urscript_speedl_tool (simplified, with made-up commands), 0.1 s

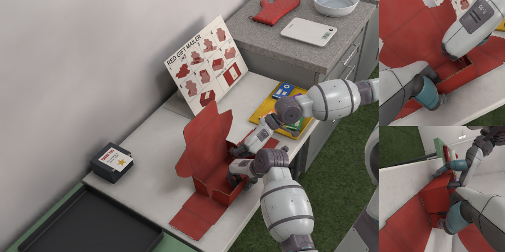R 79 1289 1186, -64 70 32, -51 -8 -86, 0, tips 21 49 152, 31 66 154, 7 66 153. L 90 1314 1035, 0 100 0, 82 0 -57, 2, tips 22 -47 151, 30 -69 152, 6 -70 152. Base. Camera 1338, -6 69 72, 100 8 0

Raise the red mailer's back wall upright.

right: speedl(in_tool([0.000, 0.000, 0.000, 0.00, 0.00, 0.00]), a=5)
right: rq_move(255)
right: set_thumb([0.000, 0.000, 0.000])
right: set_index([0.000, 0.000, 0.000])
right: set_middle([0.000, 0.000, 0.000])
left: speedl(in_tool([0.003, 0.057, -0.168, 0.00, 0.26, 0.02]), a=5)
left: rq_move(238)
left: set_thumb([-0.002, 0.042, 0.005])
left: set_index([0.000, -0.035, 0.006])
left: set_middle([0.000, -0.035, 0.006])
set_base([0.000, 0.000, 0.00])
